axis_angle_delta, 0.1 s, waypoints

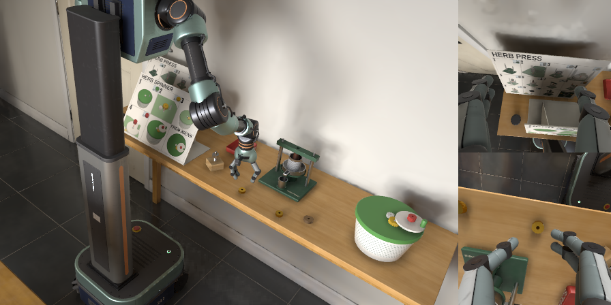R 230 -446 863, 6 -6 -100, -21 97 -7, 52, tips 0 -35 146, 12 34 147, -12 34 147. L 441 259 1162, 50 2 -87, 5 -100 0, 126, tips 0 75 145, 12 -74 147, -12 -74 147. Base. Camera -927 -1119 1862, 69 46 -55, 60 -79 10

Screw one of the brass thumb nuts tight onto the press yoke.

right position: -0.2 0.2 -1.3; rotation: 0.52 0.47 0.71 5.0; gripper: 5.2; thumb: 0.0 0.0 0.0; index: 0.0 0.0 0.0; middle: 0.0 0.0 0.0
left rotation: 0.11 0.99 0.13 0.5
base: 0.0 0.0 0.0
